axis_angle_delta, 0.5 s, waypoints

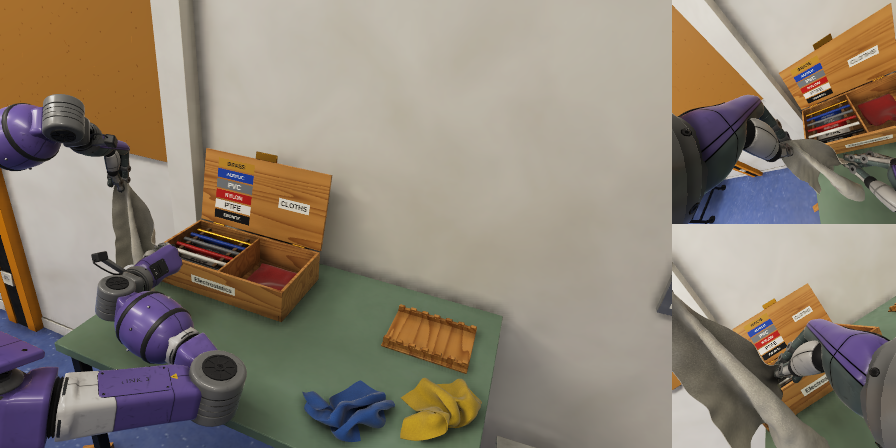R 579 -42 195, 65 69 -31, 76 -60 25, 0, tips 16 43 126, 22 54 127, 3 49 126, -13 47 122. L 564 28 355, 12 4 -99, -95 -29 -13, 0, tips 16 -40 125, 21 -51 126, 4 -47 126, -13 -47 122. Base. Camera -154 -777 787, 83 32 -46, 39 -92 6

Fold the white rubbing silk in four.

right position: -2.0 -1.2 1.9; rotation: -0.71 0.59 0.39 19.6; thumb: -0.1 1.7 -0.5; index: -0.1 -1.0 -0.3; middle: 0.1 -0.5 -0.3; ring: 0.0 0.0 0.0
left position: -1.6 2.6 -1.3; rotation: -0.07 0.16 -0.98 6.8; thumb: 0.1 -1.3 -0.4; index: -0.1 0.8 -0.3; middle: 0.1 0.4 -0.2; ring: 0.0 0.0 0.0
base: 0.0 0.0 0.0
